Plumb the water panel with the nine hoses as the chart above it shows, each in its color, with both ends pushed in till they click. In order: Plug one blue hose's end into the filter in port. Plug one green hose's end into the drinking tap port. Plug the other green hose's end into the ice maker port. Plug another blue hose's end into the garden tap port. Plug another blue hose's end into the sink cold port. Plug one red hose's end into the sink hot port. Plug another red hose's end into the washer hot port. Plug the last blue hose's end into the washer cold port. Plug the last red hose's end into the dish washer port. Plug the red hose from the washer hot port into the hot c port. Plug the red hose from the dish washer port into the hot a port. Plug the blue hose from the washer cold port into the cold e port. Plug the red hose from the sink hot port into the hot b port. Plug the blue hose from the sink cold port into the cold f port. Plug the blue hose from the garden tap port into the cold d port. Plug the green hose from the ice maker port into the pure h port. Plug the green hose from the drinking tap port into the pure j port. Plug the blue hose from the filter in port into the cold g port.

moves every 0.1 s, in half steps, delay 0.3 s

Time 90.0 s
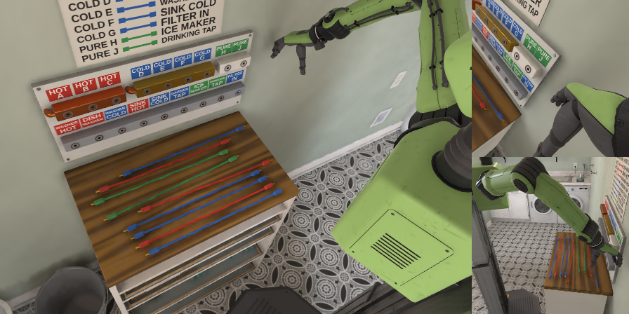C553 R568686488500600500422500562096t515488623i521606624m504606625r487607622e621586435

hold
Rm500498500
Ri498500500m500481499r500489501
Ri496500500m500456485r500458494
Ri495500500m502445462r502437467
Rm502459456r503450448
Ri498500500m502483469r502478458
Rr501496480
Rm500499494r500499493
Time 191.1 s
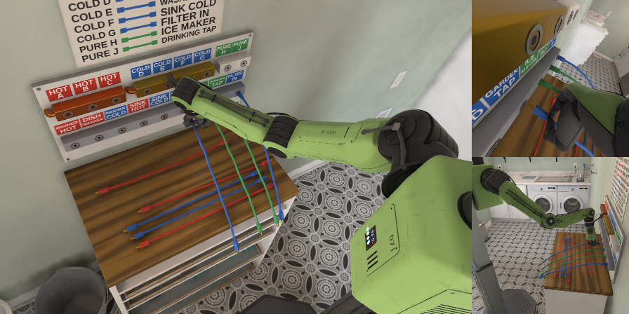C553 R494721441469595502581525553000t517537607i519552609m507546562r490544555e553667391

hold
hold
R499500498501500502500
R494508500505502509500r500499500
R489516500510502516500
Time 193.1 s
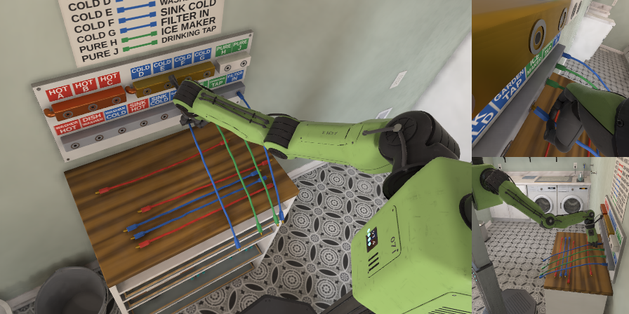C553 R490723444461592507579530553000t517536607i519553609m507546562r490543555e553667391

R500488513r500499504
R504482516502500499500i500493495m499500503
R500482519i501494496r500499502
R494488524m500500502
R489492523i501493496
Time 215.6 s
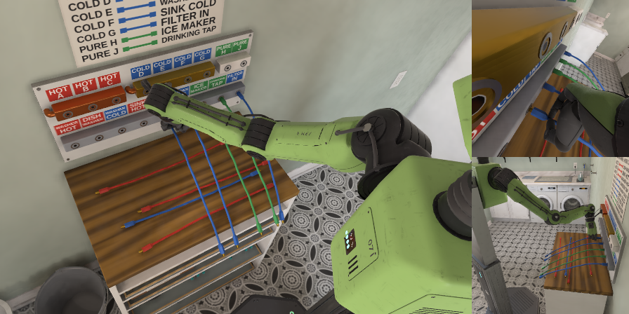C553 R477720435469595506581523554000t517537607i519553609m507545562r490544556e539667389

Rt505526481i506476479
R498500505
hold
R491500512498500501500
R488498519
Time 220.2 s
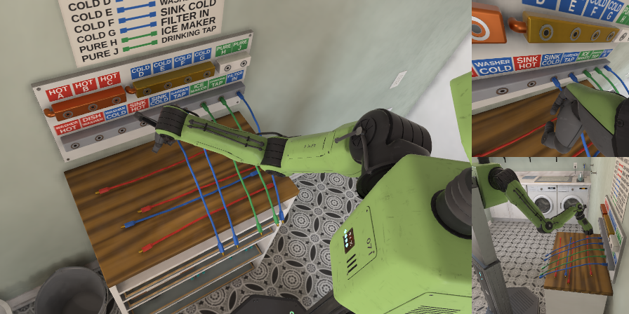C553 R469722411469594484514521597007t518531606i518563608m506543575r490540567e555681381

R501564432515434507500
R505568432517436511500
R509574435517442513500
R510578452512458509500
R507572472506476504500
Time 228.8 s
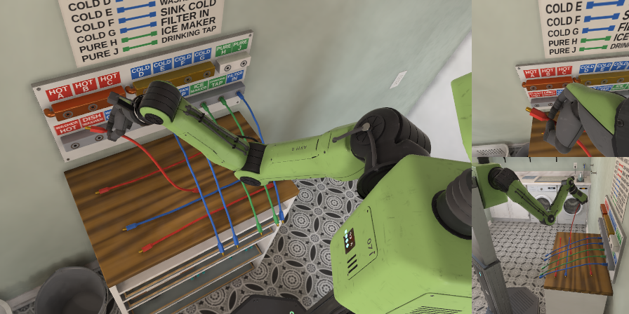C553 R445669386449581473480520596000t517535607i519552609m507546561r490544555e533673374

R489458493494504500500
R489452487492504501500
R488446479490504502500
R489442451487500505500
R492442418483496511500
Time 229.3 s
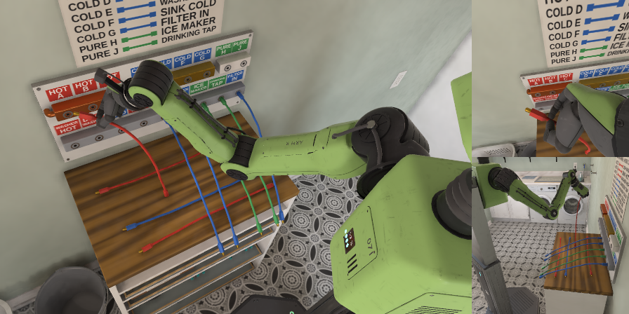C553 R442657384447579470484525595000t517535607i519552609m507546562r490543556e524666372

R506456392480490516500
R521472380481486519500
R538488382480486522500t502516491i503485489
R548494391478488523500t503518489i504483487
R536498430484492514500t503521487i504481485
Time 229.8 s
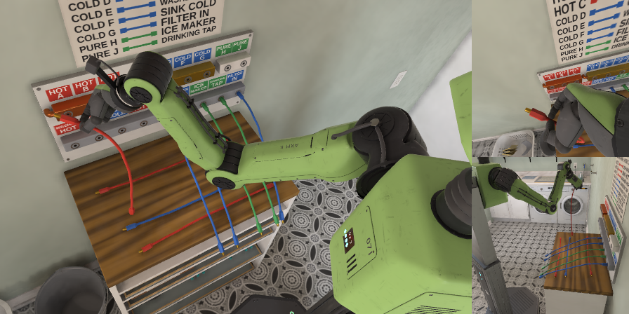C553 R442645362441567456475537590000t517535607i519552609m507546562r490543556e518665359

R515498471t504523485i505480483
R500500494
Rt503518489i504483487m500500499r500501499
Rt502514492i503487490
hold
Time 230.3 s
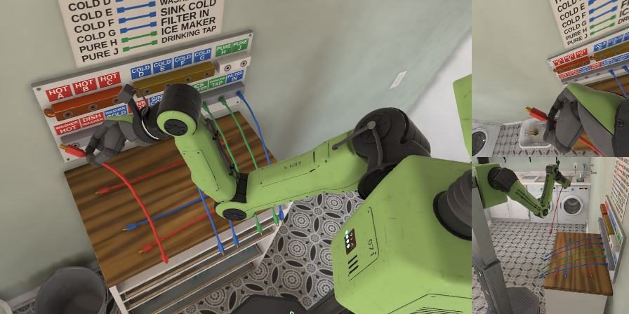C553 R449643346437555446466543584000t517535607i519551609m507546562r490543556e523671349

Rm500500501
R501498497r500499501
hold
R500500500
hold
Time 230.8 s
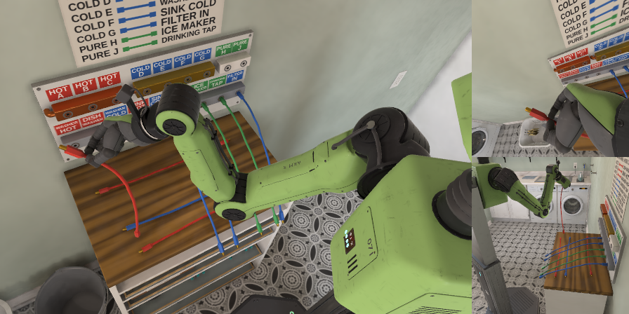C553 R448643346437555446466543583000t517535607i519552609m507545562r490544555e522671349

hold
R540506462486500509500
R578516434470504517500
R596540448461514510500t502515491i503485489
R593564481461526497500t503518489i504483487
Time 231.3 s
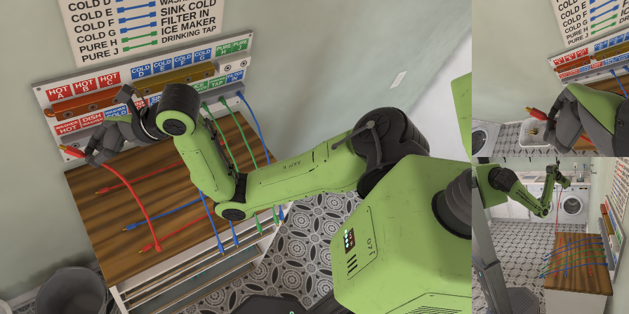C553 R451644343436552444464545582000t517535607i519552609m507546562r490543556e525674346

R581584520466536487500t503520487i504481485
R566594547469542479500t504522485i505479483
R557594563477546477500t504525483i505478481
R554588568482546474500t505527481i506476478
R556578573487548477500
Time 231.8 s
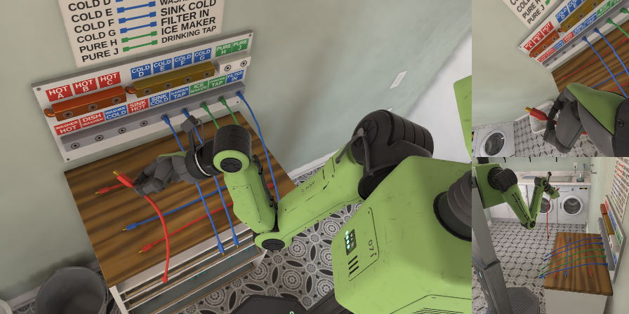C553 R473661341422536449486570570000t517535607i519551609m507546563r490543556e551689342

R555570582493550479500
R550562592498550482500
R539558596504546482500t505526481
R512560598509536478500
R481564596513524472500
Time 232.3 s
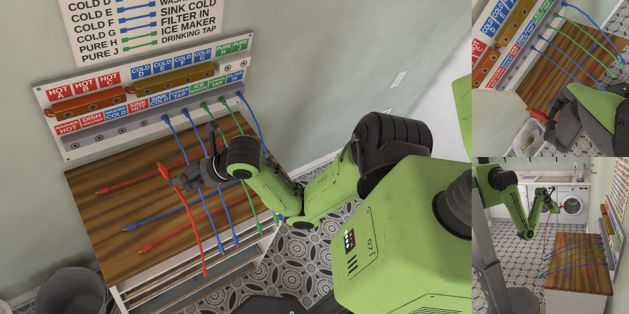C553 R487682363414548482530576558000t517536607i519551609m507546563r490543556e571692361

R457566592513514466500
R443566589510508462500
R440564581504506464500
R443560578500502464500
R449554571498500465500
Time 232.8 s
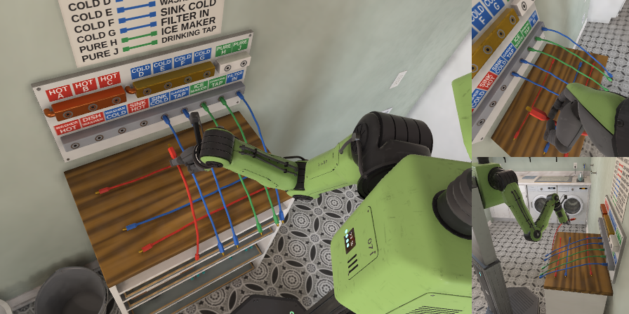C553 R482700389428570505560558556000t517536607i519552609m507546563r490543556e565687375

R454548568494498466500
R459542564494496470500
R464536560491496474500
R472528557491498482500
R475520556494498489500
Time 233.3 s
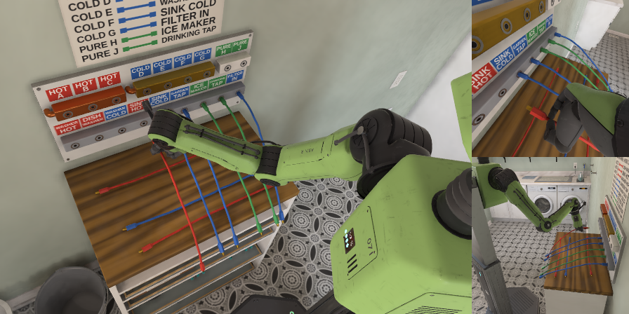C553 R470715408453588502575538554000t517536607i519552609m507546563r490543556e544677379

R481512547
R487506534
R493502517
Rt505524483i506477480
R500498500t504520487i505480484m500500499r500501499
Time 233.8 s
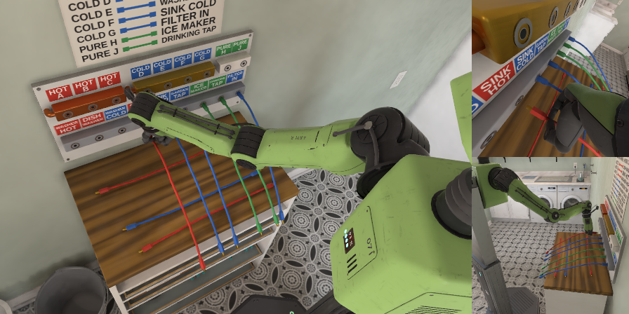C553 R464721421462593497577533554000t517536607i519551609m507546563r490543556e532667382

Rt503516490i504484488m500500498
Rt502513492i503486490m500500499
hold
R500500500m500500501
Rr500499501
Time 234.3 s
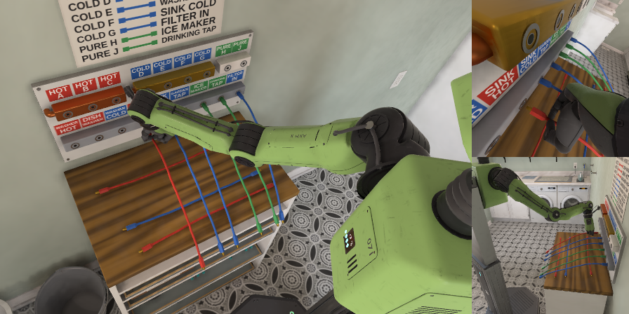C553 R464721422462592497577534554000t517535607i519552609m507546561r490544555e531667382

R498500501
hold
R500500500
hold
hold
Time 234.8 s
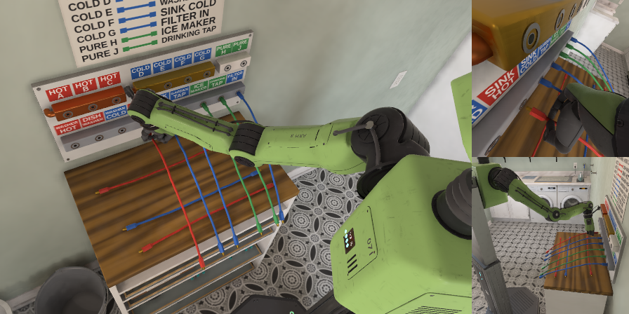C553 R464721423462592497577534554000t517535607i519551609m507546562r490543556e531666382

hold
hold
hold
hold
R503500501
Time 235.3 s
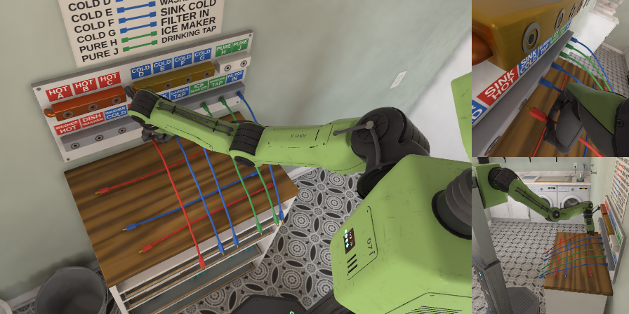C553 R464721423462592497577534554000t517535607i519551609m507546562r490543556e531667382

R505500502
R503500503
R499500504
R496500506
R495500504
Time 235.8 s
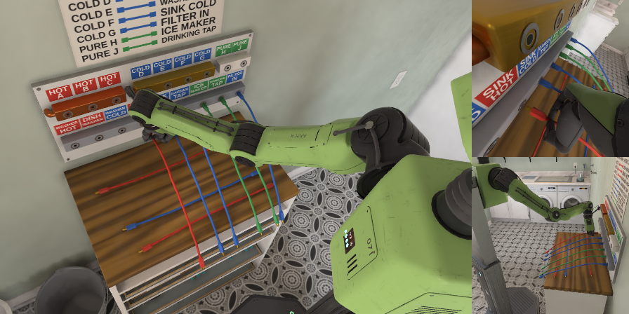C553 R465721423462592498577533554000t517535607i519551609m507546562r490543556e532667383

R496498506
R496498508
R495498508
R493500509
R493498511501500502500
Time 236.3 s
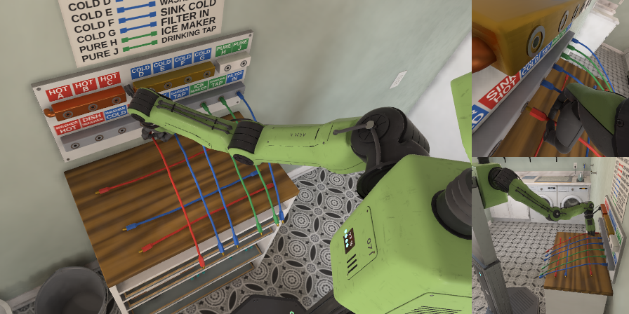C553 R463721425462592497577534554000t517535607i519551609m507546562r490543556e530665383

R493498511t503516491i503485489
Rt503518490i504483487
Rt503520488i504481485
Rt504523486i505479483
Rt505525483i506478480
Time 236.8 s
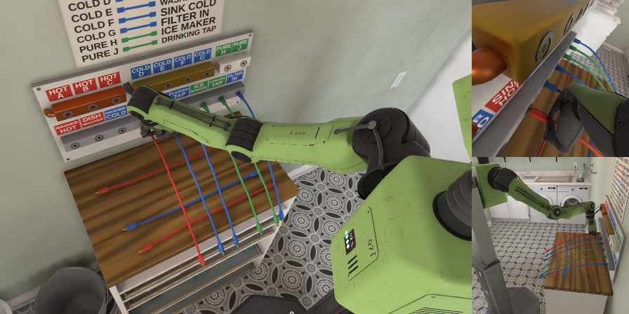C553 R462721426461592497577534554000t517535607i519551609m507546562r490543556e529663384

R496498506t505526481i506476478
hold
R494498506
R490498512498502501500
R485496518499500503500
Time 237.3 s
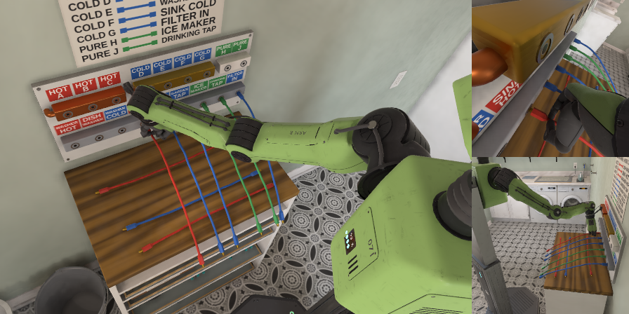C553 R462721426461592497577534554000t517536607i519551609m507546562r490543556e529663384

R485494523499500503500t505526481
R484492527
R482492528499500504500
R485496524
R486496526
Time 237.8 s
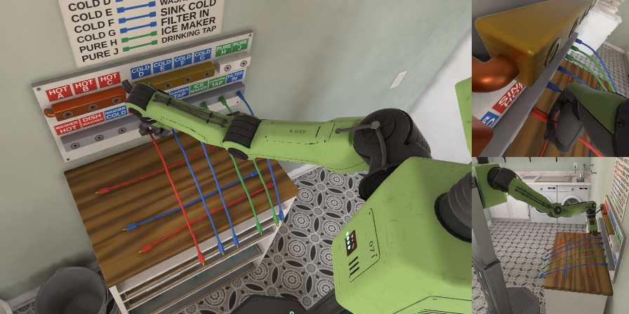C553 R461720428460592496577536553000t516536607i519552609m507546562r490543556e526660384

R488500526
R488500526
hold
hold
R496498508500502500500
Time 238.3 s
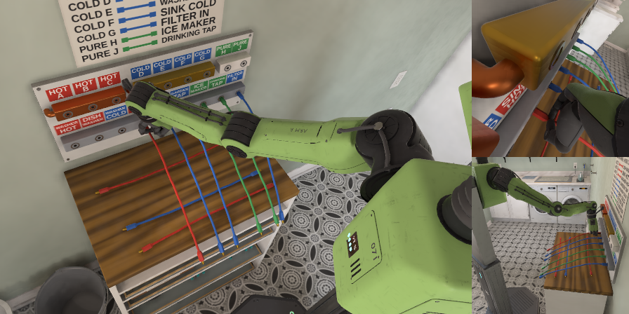C553 R460721428460591496577536553000t516536607i519552609m507546562r490543556e525659384

R504500492502502499500m500500501
R505502490t504519487i504483485m500500502r500499502
R502500495499500498500t502505497i501499495m500499507r500499505
Rt501495500i499511499m500497508r500498509
Rt501493500i498512499m499498508r500498508
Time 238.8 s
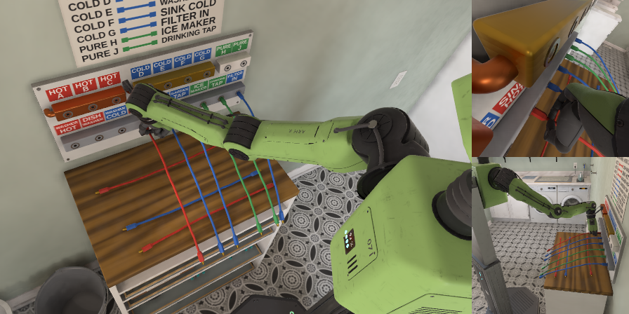C553 R461721427460592498577535553000t517536607i519552609m507545563r490543556e528663384

Rt500492500i498512500m499500506r500499505
R500500500t500497500i499505500m500500502
Ri500501500m500501502
R502498499i500498500m500500501
R504488499502500499500
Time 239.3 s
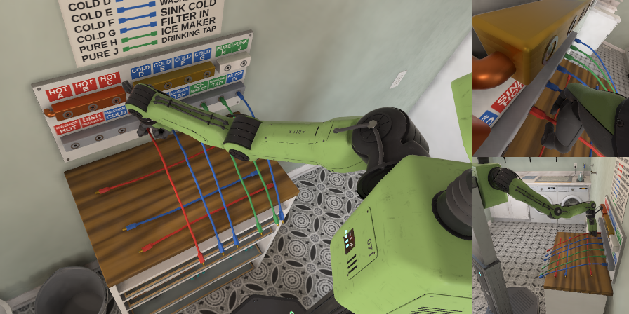C553 R461721427460592497577535553011t517529606i517566607m506543573r490540566e528662384

R508478499
R515468501503500497500
R518462502503500497500
R518458502503500497500
R517464500503500497500
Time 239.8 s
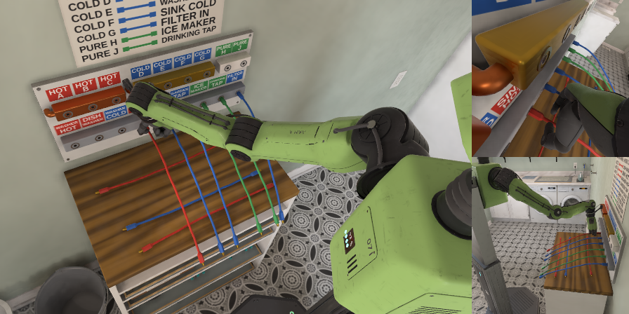C553 R463716427462592498578533554010t518529606i518564607m506543574r490540566e530664384

R511478500
hold
hold
hold
B504500505
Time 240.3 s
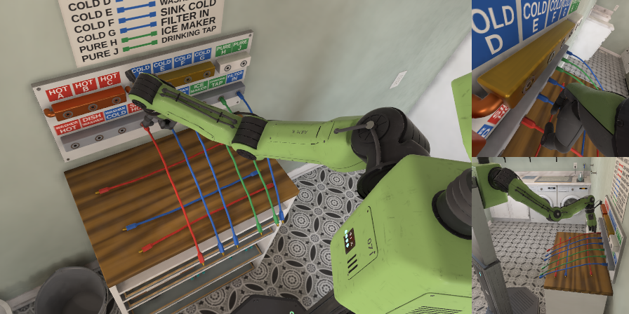C553 R466709427463593501578530554009t518529606i518564607m506543574r490540566e532665386

B514500518
R497500499 B525501532
R490502497 B527501538
R488504496 B519501528
hold
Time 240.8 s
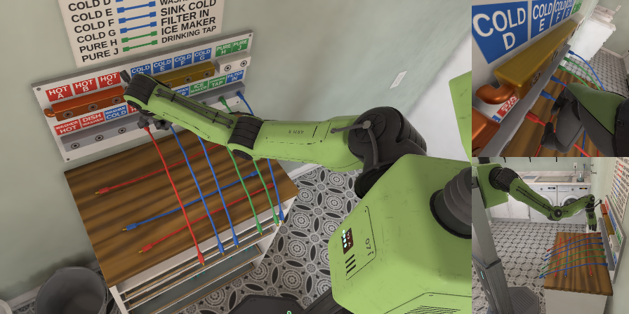C553 R457709422463593499576531557009t518529606i518564607m506543574r490540566e523665384

R516492503
hold
hold
hold
hold
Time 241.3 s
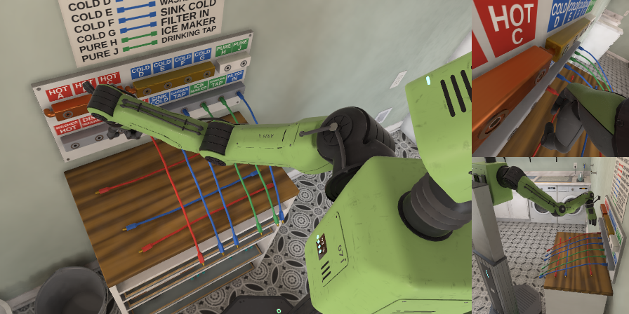C553 R446708415463593497573531561009t518529606i518564607m506543574r490540566e514665381

hold
hold
hold
hold
R491504482500482500500t500501500i500499500
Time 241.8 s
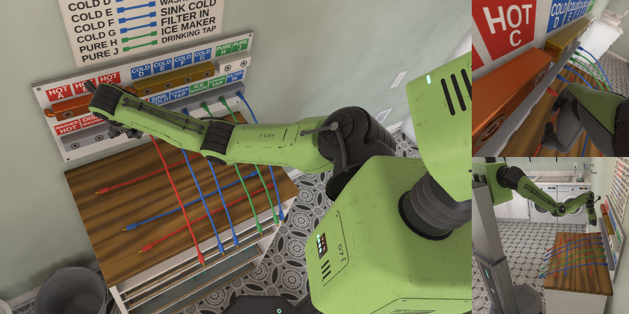C553 R445709415464593497573530561009t518529606i518564607m506543574r490540566e515665381

R485510465501464502500t500506498i501494498m500500498r500500498
R482530468501450504500t500502499i500498499m500501500r500499500
R478548480504442505500t501506497i501494497m500500498r500500498
R476560485506438504500t500499500i500500501m500500501r500500501
R475562484508438504500t500503499i500496499m500500499r500501499
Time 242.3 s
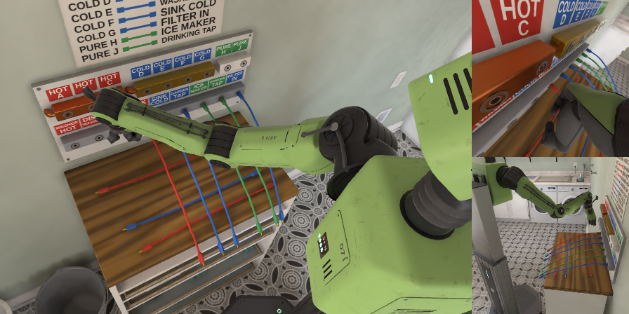C553 R443712410464593490557531576004t518533605i518561606m506543573r490540565e518668379

R477562483510438505500t499497502i499503502m500500502r500500502
R479560482513440506500
R483556483515440507500t500497502
R485552482517440507500
R489552481520442508500
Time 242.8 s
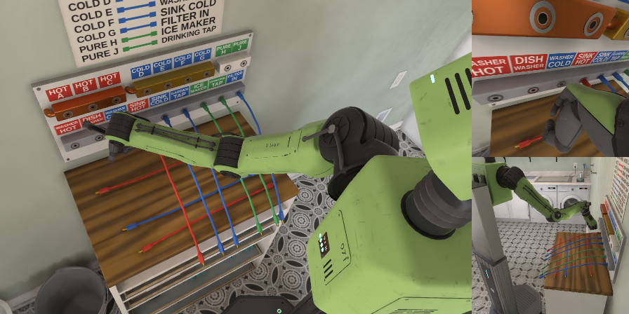C553 R437728406470593477506525597004t517533606i518561607m506543574r490540566e523674377

R489552481520444510500
R491556482521446512500
R494558483520452510500
R500562487515466507500
R501560491508480504500
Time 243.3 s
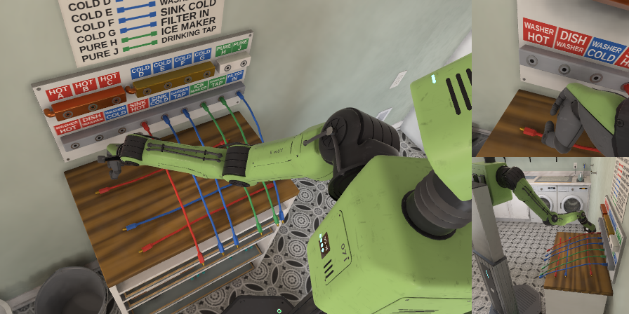C553 R434742401476595480454507588006t518532607i518562608m506543574r490540566e528678374

R501540496
R500514500501498502500
hold
hold
hold
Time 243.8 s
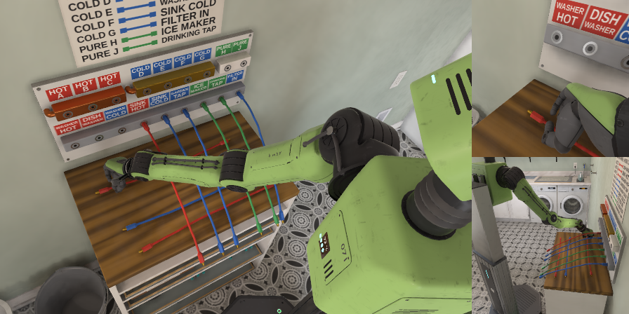C553 R434754399476595482438499579006t518532607i518562608m506543574r490540566e526678371

hold
R497512499
R495524498498500501500
R495530498498498501500
R497528499
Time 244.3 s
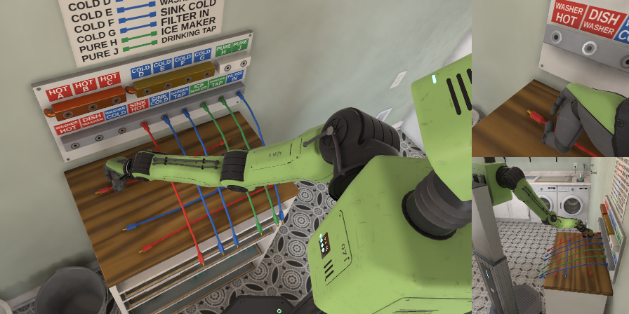C553 R434755399476595482438499579006t518532607i518562608m506543574r490540566e525678371

R500522500
R503514501
hold
R503504501499500498500
hold
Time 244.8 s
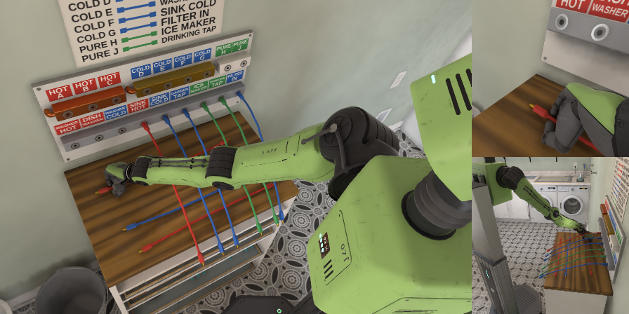C553 R433761399475595481438499578006t518532606i518562608m506543574r490540566e517673369

Rt499505500i500495500
hold
hold
Ri501495500
hold
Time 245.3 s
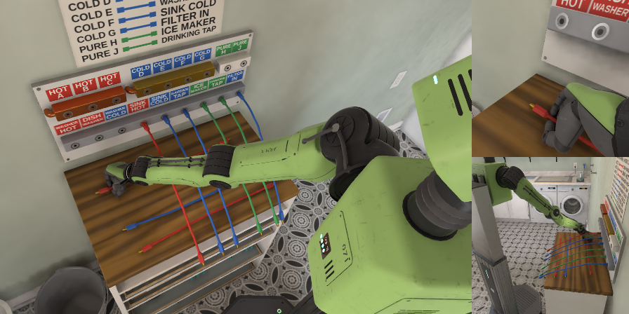C553 R433761399476595481438500578001t518535606i518559608m506543574r490540566e516672369

Ri501495500
R502504499t500503500i500495500
Ri500495499
Rt501504498i501495497m500500499r500500499
Rt502515491i503486490m500500497r500500497
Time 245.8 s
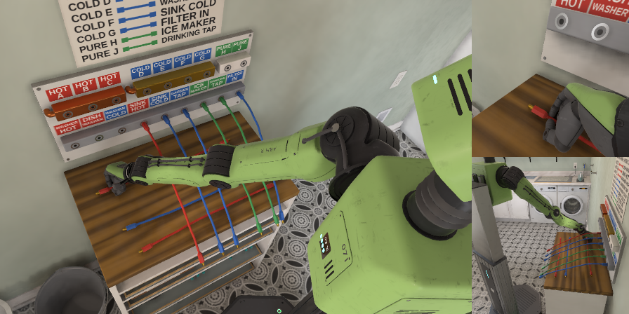C553 R433761399476595481438500578000t518536607i519555609m506543574r490540566e516672369

Rt503523484i505478483
Rt503524483i505477482m500500497r500500497
R502500499m500500497r500500497
R504492499m500500497r500500497
R502480499500502500500m500500497r500500497
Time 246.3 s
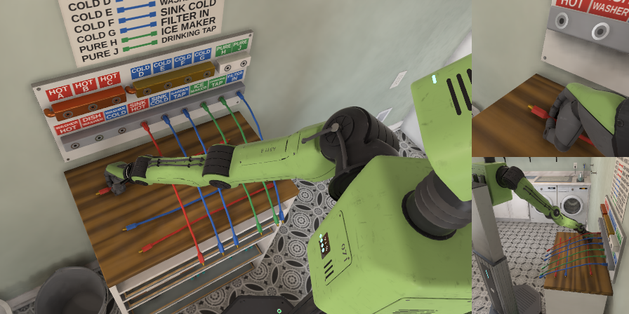C553 R433761399476595481438500578000t518538605i519554607m506543571r490540563e516672369

R500468500t503522485i505479484m500500497r500501497
R499460498503500501500t502519488i504482487m500500497
R501458497503500501500t501515492i503485491m500500497r500501497
R499466498t501512494i502488493m500500497
Rt501512493m500500497r500501498
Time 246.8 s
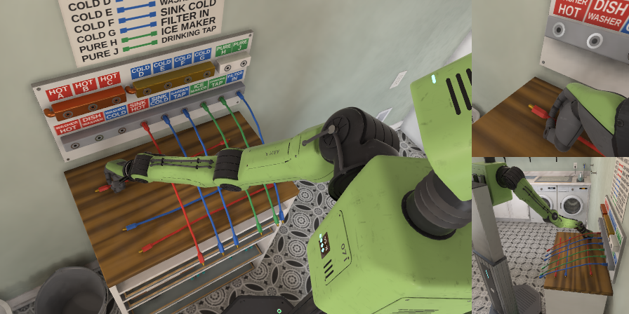C553 R433755399476595482438499579000t518538606i519554608m506543566r490541558e524678370

R500496500i502487492m500501498
R500500500r500501499
Rm500501500
R499484498499502503500m500501500
R501450496495508510500
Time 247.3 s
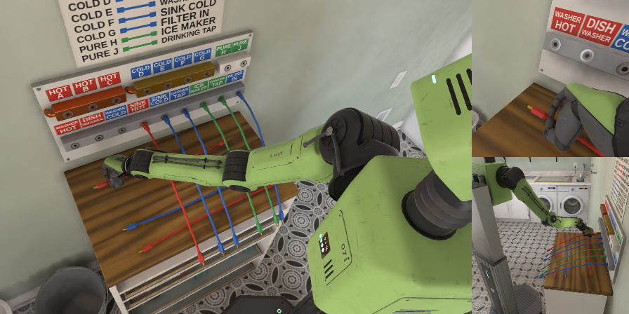C553 R433751399475595483439498579000t518537607i520554608m506544563r490542556e528679372

R504416492493512517500
R507396483491514522500t501514492i502486491
R506386476491512522500t502516490i503484489
R507384468490512519500t502519488i503482487
R509384465490512514500t502521486i504480485
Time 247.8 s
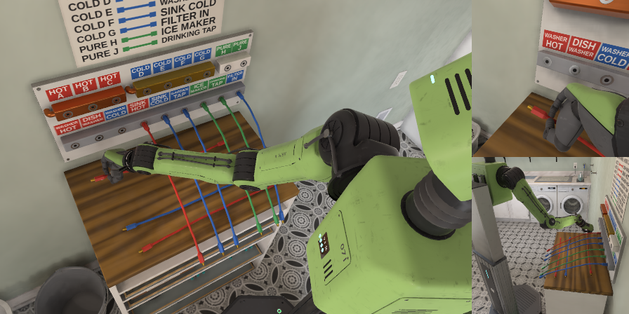C553 R433735398463591481445495584000t518537607i519554608m506545563r490543555e538682375

R511384466491512512500t503523484i505478483
R509382473492516507500t503525482i505477481
R505380483492518503500
R499380492494520500500
R493384498493518498500
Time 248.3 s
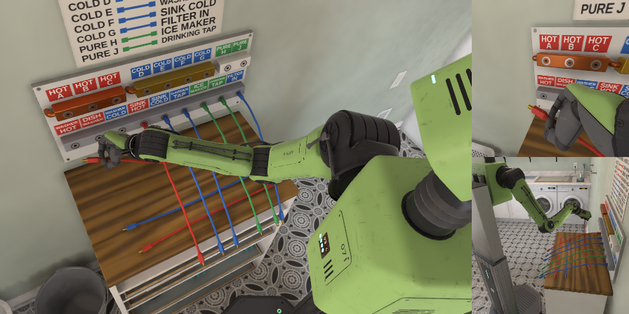C553 R436703390449584480457496590000t518538606i519554608m506545563r490543555e544682381

R491396499495516498500
R493416498496512499500
R497434499496510499500t503522484i505478483r500501500
R501448497496508499500t502519487i504481486
R501454497496508501500t502515491i503484490m500501498r500501499
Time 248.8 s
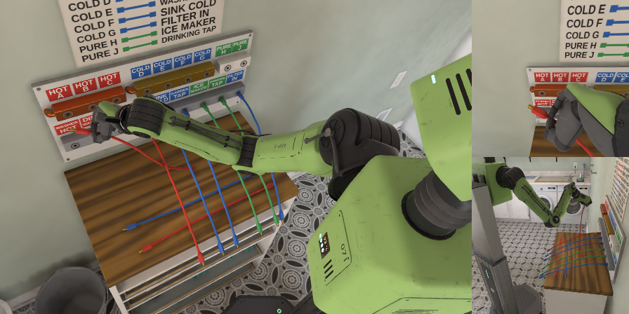C553 R435675389446583484471501596000t518538606i519554608m506545563r490543555e530675382

R502458495494506502500t501512493i502487492m500500499
R502458493494506502500
R503458490494506502500i502487492r500500501
R504452488494506502500m500500501
R508444480491506505500
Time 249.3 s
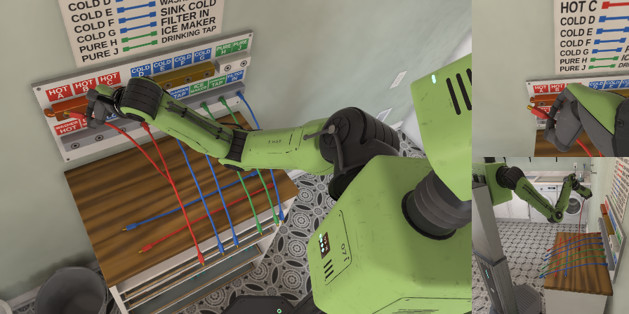C553 R435662388444581484478505597000t518538607i520554609m506545561r490544554e523671381

R511440460485506512500
R515438431476506521500r500499500
R517448405467504527500
R519466389461502529500t502514491i503486490
R526484384455502529500t502517490i503484489
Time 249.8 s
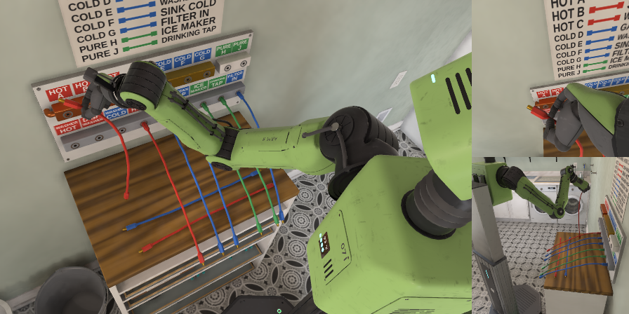C553 R437647379435573477483515597000t518537607i519554609m506545562r490544556e516668377

R534498388447504525500t502519488i504482487
R541510396443506518500t503521486i505480485
R546520409441510513500t503523483i505478482
R547534430441516506500t504525481i506476480
R543552455444524499500t504524482i506477481
